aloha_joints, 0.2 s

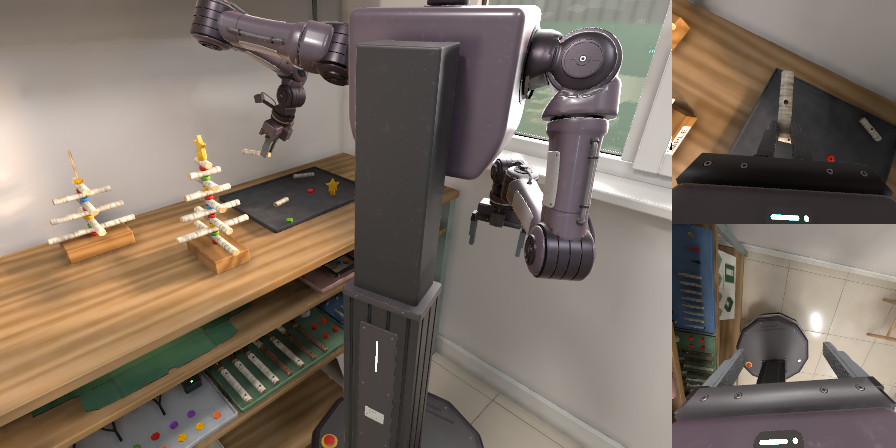R joints -21 8 -22 117 -7 -95 31, 307 -105 29, 0 0 -100, 0 -100 0, 110. L joints 55 112 -79 118 -72 -28 16, 233 609 194, -5 49 -87, 99 12 1, 19. Torso joints 813. Base. Camera -739 -268 611, 75 48 -47, 53 -85 -1
[0.961, 1.961, -1.380, 2.056, -1.261, -0.483, 0.278, 0.17, -0.364, 0.145, -0.392, 2.044, -0.127, -1.655, 0.543, 1.00, 0.813, 0.000, 0.000, 0.000]

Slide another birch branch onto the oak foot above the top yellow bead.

[0.873, 2.058, -1.336, 2.056, -1.264, -0.394, 0.377, 0.00, -0.363, 0.145, -0.391, 2.042, -0.127, -1.654, 0.542, 1.00, 0.813, 0.000, 0.000, 0.000]
